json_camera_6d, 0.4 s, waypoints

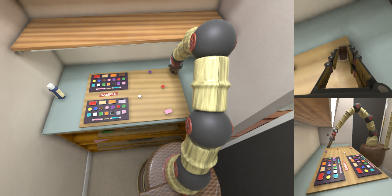R 211 -219 1024, 11 9 99, 97 20 -12, 28. Camera 780, 0 -54 -84
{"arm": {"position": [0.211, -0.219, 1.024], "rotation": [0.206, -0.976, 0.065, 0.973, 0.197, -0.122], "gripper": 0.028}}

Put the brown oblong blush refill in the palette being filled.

{"arm": {"position": [0.210, -0.225, 1.017], "rotation": [0.206, -0.978, 0.032, 0.973, 0.201, -0.115], "gripper": 0.020}}
